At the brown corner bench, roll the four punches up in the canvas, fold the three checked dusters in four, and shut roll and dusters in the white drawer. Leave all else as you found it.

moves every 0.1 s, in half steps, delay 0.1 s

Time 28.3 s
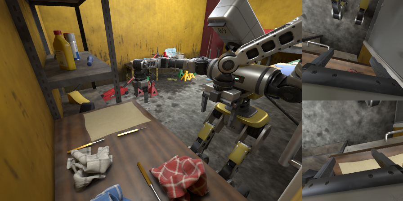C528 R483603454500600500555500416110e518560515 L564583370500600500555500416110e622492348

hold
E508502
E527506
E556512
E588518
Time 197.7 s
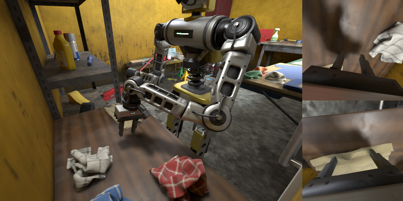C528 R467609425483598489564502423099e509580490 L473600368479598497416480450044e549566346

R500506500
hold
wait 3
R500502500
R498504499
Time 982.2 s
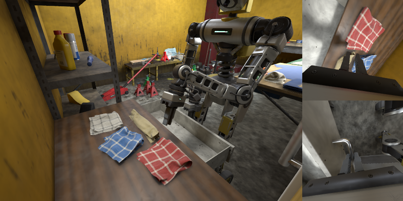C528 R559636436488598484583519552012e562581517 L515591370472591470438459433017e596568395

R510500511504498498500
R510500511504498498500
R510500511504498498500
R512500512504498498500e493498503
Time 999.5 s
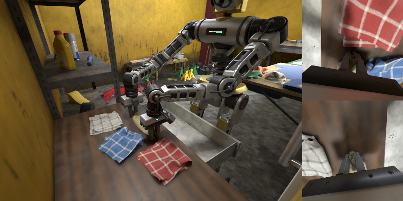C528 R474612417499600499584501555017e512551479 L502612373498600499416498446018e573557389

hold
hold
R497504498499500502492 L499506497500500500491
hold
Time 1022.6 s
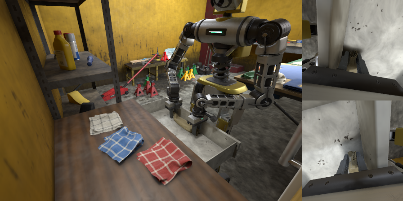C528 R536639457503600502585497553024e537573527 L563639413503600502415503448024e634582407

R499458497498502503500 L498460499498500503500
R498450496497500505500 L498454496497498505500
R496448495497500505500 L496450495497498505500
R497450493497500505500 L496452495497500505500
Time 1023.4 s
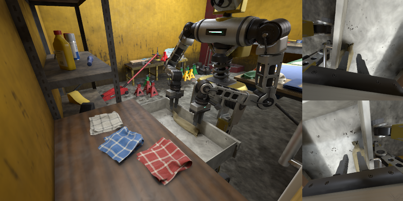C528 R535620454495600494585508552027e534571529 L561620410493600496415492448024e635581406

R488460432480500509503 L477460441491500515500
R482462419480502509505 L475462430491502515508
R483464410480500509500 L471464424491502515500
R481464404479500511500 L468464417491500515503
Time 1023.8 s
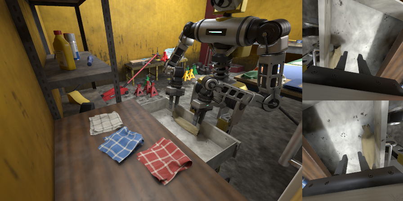C528 R531612438488597480585521549032e533573521 L556612397482598489416479449032e635580400

R481466401479500511500 L468464415491500515500
R480466399480500509504 L470466416490500517500e493492465
R481468404480500509500 L470470423490500517500e496492472
R483472412481500507500 L471472428492500514503e492490471
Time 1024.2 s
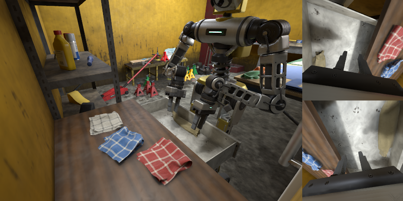C528 R527603414480591464582536545036e531574503 L548604377469593481420463452034e633578389

R486474419485500502500 L473474437
R488476424490498496500 L476476443500500500500
R488478427494498491500 L477478446502502497500
R488478427492498490503 L477478446502502497500
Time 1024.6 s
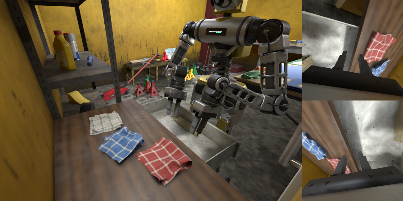C528 R524599399481588457582538542036e531572493 L543599365466592480421461452037e629577384

R488478427492498490500 L477478449502500497500
R488480427494498491500 L477480449501500494503
R488480427494498491500 L476482450501500494500
R490482428492498490503 L476482450502500497500
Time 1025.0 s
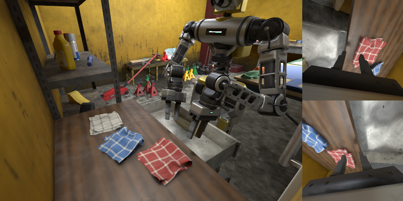C528 R521594380489587452584534542039e530566476 L538594352471594482419465452040e618572375

R489484430492498490500 L477484453502502497500
R490486433494498491500 L478486456502502497500
R489488444494500494500 L481488465502500497500
R493492461496500495500 L487492476501500498503
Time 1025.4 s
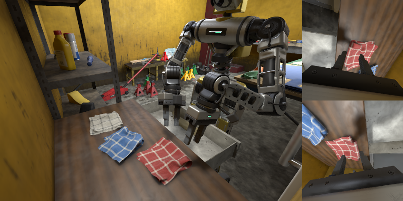C528 R519591366495585448586530541042e531558465 L533591343473595484418469452040e611568370

R495496481 L493496489
R499498495
hold
L500500500
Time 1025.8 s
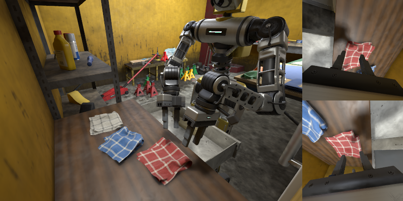C528 R519590363496585447586529541042e531557463 L532590341473595484418469453043e610567369

hold
hold
hold
hold
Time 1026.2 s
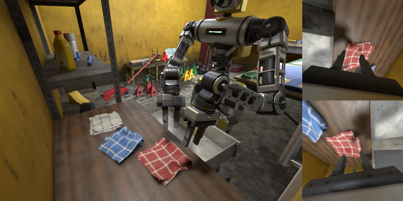C528 R519590363496585447586529541042e531557463 L532590341473595484418469452043e610567369

hold
R500506500 L500506500e497508505
R500520500e504522500 L500520500e497522505
R500534500e504538500 L500534500e498536503
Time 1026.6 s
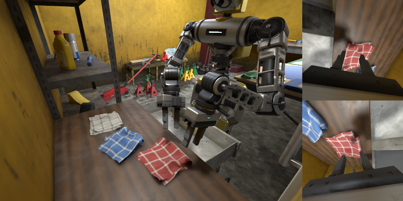C528 R519591363496585447586530541042e531557463 L532591341473595484418469452043e610567369

R500544500e502544501 L500544500e499542502
R501542498e499542502 L500542500e500542500
R500534500e499538502 L500532500e498536499
R500516500e499522502 L500516500e498520499
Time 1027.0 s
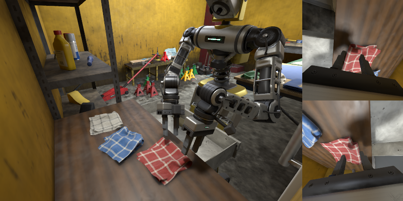C528 R519601363496585447586529541042e531568463 L532601341473595484418469452043e610578370

hold
hold
hold
hold
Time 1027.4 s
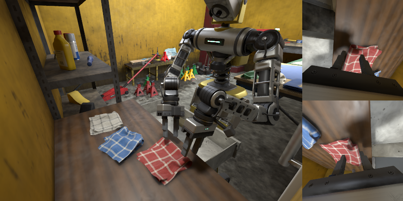C528 R519601363496585447586529541042e531568463 L532601341473595484418469452043e610579369

hold
hold
hold
hold
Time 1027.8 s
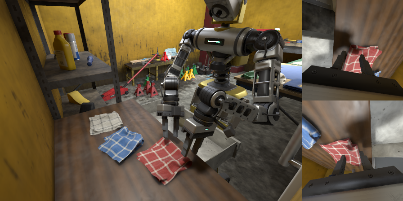C528 R519601363496585447586529541042e531568463 L532601341473595484418469452043e610579369

hold
hold
R500506496504498490500 L497508498506502490500
R501512491509498482500 L494514494511504481500
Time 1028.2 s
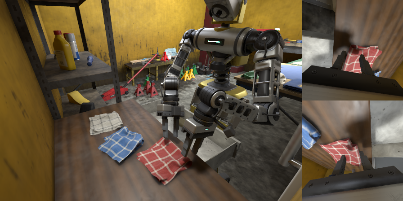C528 R519602363499585448587527542042e531568462 L532602341476596486417472452043e608578369

R501514491513498480500 L493516493512504477500
R500516496513496480500 L496518495512504477500
R499516497509496482500 L495518497511502481500
R498518499507498485500 L495520497508500486500
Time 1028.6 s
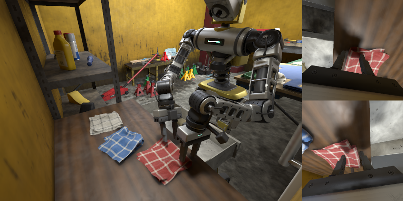C528 R519605362512588455589511545042e531562457 L531605340490599495412489453043e601574367

R498520499506498490500 L497522498505500489500
R498520499505498491500 L498522499504500490500
R498514499503498495500 L498514499503500495500
L500506500
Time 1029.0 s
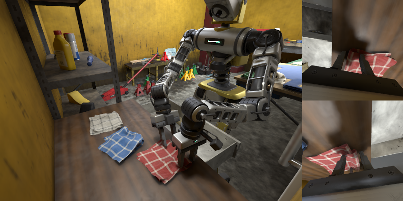C528 R518609362520589459588502547042e532557453 L530610339498600499412498453043e596571367

hold
hold
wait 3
R500502500 L500502500
R501504498 L500506500
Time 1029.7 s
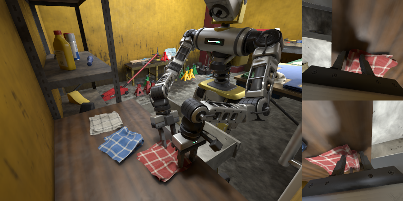C528 R518609361520589459588502547042e532556452 L530610340498600499412498453043e596571367

L500508500
R501504498 L500508500
L500508500
L500508500
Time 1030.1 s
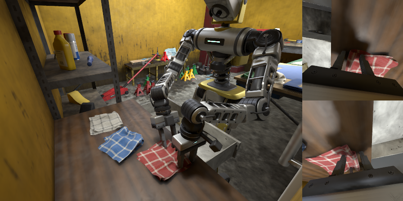C528 R519610361520589459588502547042e532556452 L530611340498600499412498453043e596571367

L500508500501500498500
R501504498501500498495 L502508501501500498494
R503506499
R504506500500500500495 L504508500501500498490
R503506502
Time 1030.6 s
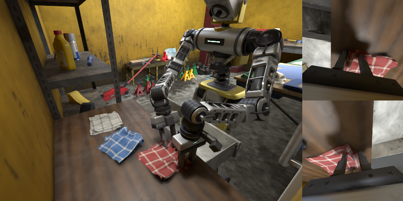C528 R519610361520589459588502547037e532556451 L530611340498600499412497453037e596572367

R503506502501500498495 L506508501501500498494
R503506502
R503506502501500498494 L505510503502500497495
R502506504 L505510503
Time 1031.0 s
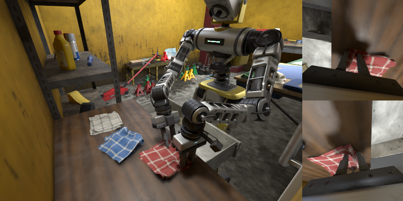C528 R519610361520589458588502547021e532557452 L530611340498600499412497453023e597572367

R502506504503500499494 L505510503501500498493
R503508502 L505508503
R503508502501500498494 L506508501501500498493
R503506502
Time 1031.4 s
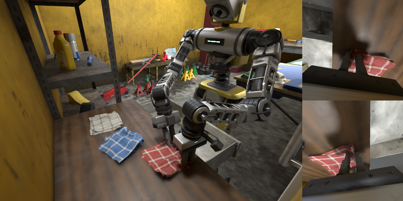C528 R520610361520589459588502547012e532558452 L531611340498600499412497453014e597572367

R503506502503502499496 L504510500501500498494
L506508501
R503508502500500500500 L506508501501500498494
L506508501502500497494
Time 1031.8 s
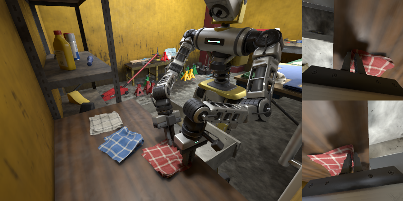C528 R520610362520589459589502546008e532558453 L531611340497600499412497453012e598573367

R503508502 L504510500502500497494
R503508502 L503510502501500498495
L502508501
hold
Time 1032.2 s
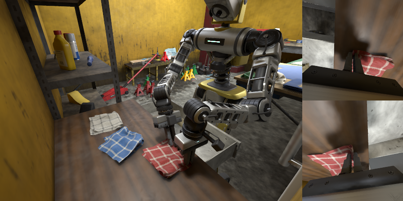C528 R521610362520589458588503547008e533559453 L532611341498600499412497453005e598573367

hold
L503508499501500498490
hold
hold
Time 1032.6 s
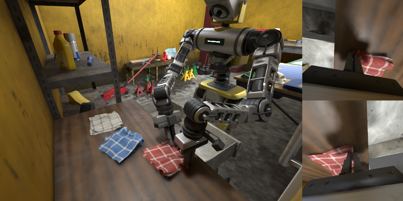C528 R521610362520589458588503547008e533559453 L532611341498600499412498453004e598573367

hold
hold
R501508503503500499500
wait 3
R501506503 L502506501
R500504504 L502504501
hold
R499504502503500499495 L501504498
R499504502
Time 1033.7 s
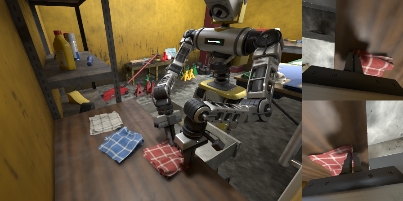C528 R521610362520589459588502547006e532559453 L532611341498600499412498453003e598573367

hold
R499504502500500500500
hold
hold
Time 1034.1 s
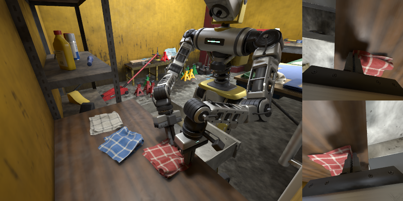C528 R521610362520589458588502547004e532559454 L532611341498600500412498453003e598573367

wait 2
R497498501 L501498498
R497486501e500482500 L501486498e500482500
R499468502e500464500 L501468498e500464500
R499456502e500456500 L501456498e500454500
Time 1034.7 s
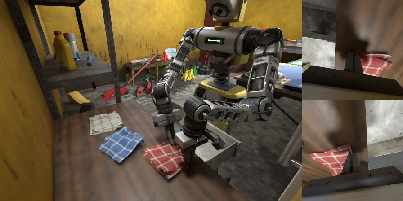C528 R521607362520589459588502547004e532558454 L532609341498600500412499453003e598571367

R499458502e500458500 L500458500e500458500
R500466500e500462500 L501468498e500462500
R500482500e500478500 L501482498e500478500
hold
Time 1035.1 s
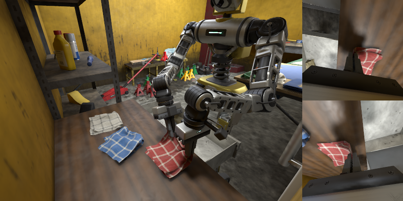C528 R521599362520589459588502547004e532549454 L532600341498600500412498453003e598562367

hold
hold
hold
R497492498499500506500 L497492498497500505500
R493484496495500511500 L493484496494500510500
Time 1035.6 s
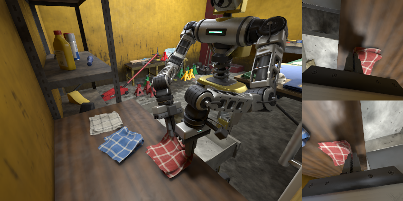C528 R521599362520589459588502547004e532548454 L532600341498600500412498453003e598562367

R491474495492498516500 L493474493491498515500
R488468493489498522500 L489466491489498522500
R488464493488498523500 L488462493487498525500
R490460494487498525500 L490460494487498525500
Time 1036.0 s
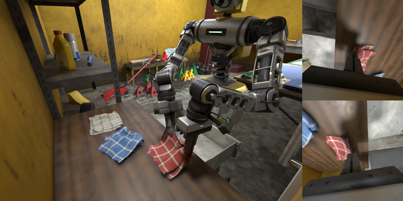C528 R519592361508588453586517547004e531551457 L530594339484598492413483453003e603564367

R491458495487498525500 L491460495488500523500
R491458495488498523500 L491458495488500523500
R491452495487498520500 L492452498489498522500
R492446498489498519500 L496446500489496519500
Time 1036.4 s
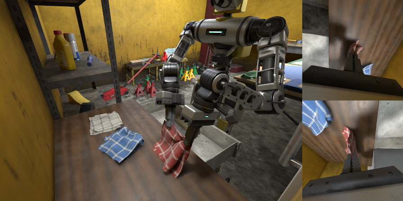C528 R517584360495584446582535546004e530553460 L528586338469594484418465455003e607565367

R493446500491496518500 L496446502490496517500
R493450500491496518500 L496450502491496518500
R495464501491496515500 L498466503492498516500
R500480504493498512500 L501480505493498512500e512512512
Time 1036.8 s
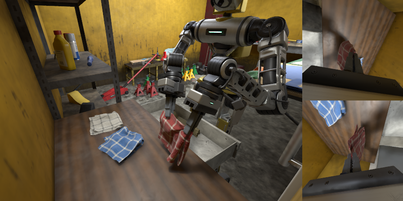C528 R515573359485578439575549545004e528553461 L527574338457587476425451456003e610565367

R512492512495498509500 L513492513495498509500
R524498522496498507500 L526498523496498507500
R538500530497498505500 L538500530497498505500
R547500534499500506500 L546498535497498505500
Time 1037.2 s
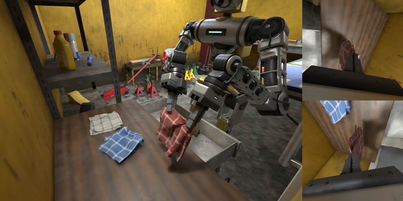C528 R518570362481573435570557543004e527556465 L530572341451582471430443457003e615568369

R551500536500500504500 L553498537
R553500537498498503500 L554500538498498503500
R549500535497498505500 L549500535497498505500e552514527
R544500532497498505500 L544500532e546512528
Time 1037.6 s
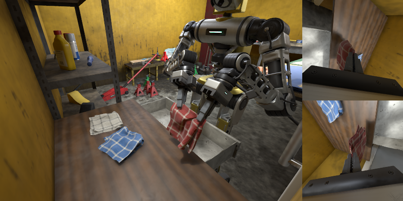C528 R530570371478571433567561543004e530563472 L543571350448580469433439457003e629572375

R533500523 L533502523498500503500
R522506514 L521506515
R514524508 L514522508501500498500
R509542505501500498500 L509542505502500497500
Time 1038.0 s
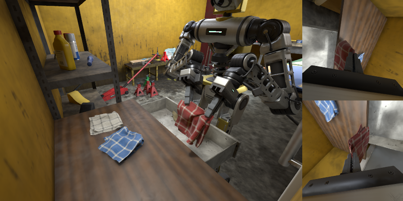C528 R537571375478570432566562543004e532566475 L549572355447578468434438458003e636573379

R505556503502500497500 L505558503502500497500
R504564505503500495500 L503564502502500497500
R502562504503500495500 L503562502503500495500
R499554502503500495500 L502554501503500495500
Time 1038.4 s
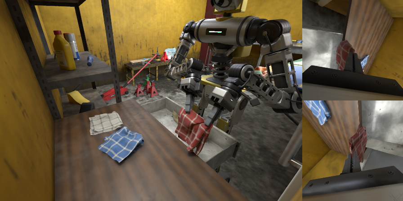C528 R538582376479572434567560544004e534568478 L550583356449580469433440457003e641574382

R498548499503500495500 L498548499503500495500e504506516
R497546498502500497500 L497546498503500495500e499508513
R495546497502500497500 L495544497503498495500
R491542495503500495500 L493542493
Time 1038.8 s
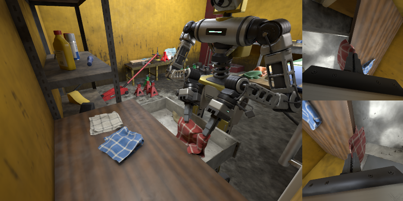C528 R537594376482574435570556545004e536571481 L550596355453583471430445455003e642575386

R491532495 L493532493502500497500
R493522496502500497500 L495522497
L497512498
R497502501
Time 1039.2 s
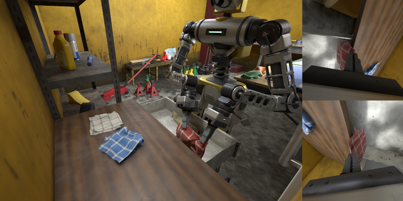C528 R536601375484576437571553546004e536571481 L548602354454585472429447454003e641575386

hold
hold
hold
hold
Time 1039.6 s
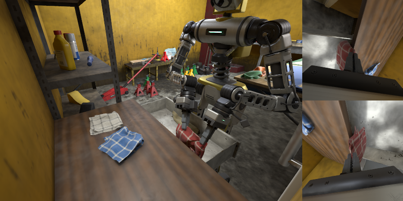C528 R536601375485576437571553546004e536571481 L548602354454584472429447454003e641575386

hold
hold
hold
hold
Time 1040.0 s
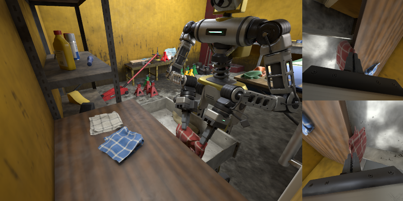C528 R536601375485576437571553546004e536571481 L548602354454585472429447454003e641575386

hold
hold
hold
hold
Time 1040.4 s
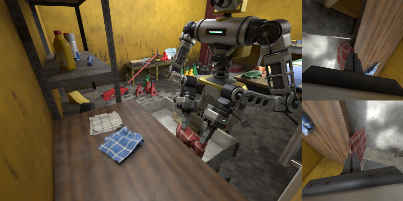C528 R536601375485576437571553546004e536571481 L548602354454585472429447454003e641575386

hold
R503510502501500498500 L503510502502500497500
R509522505502500497500 L509522505503500495500
R516534508504498493500 L515534509504500493500
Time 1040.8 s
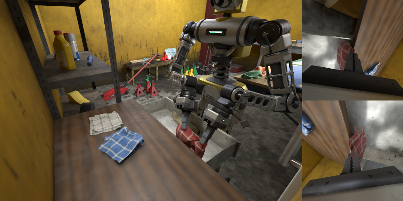C528 R536602375485576437572553546004e536571481 L549603355455585473428448454003e641575386

R520540513505498491500 L520540513505500491500
R527540517506500490500 L526538516506500490500
R531536522506500490500 L532534520506500490500
R533532523508500491500 L535532524506500490500e520500517
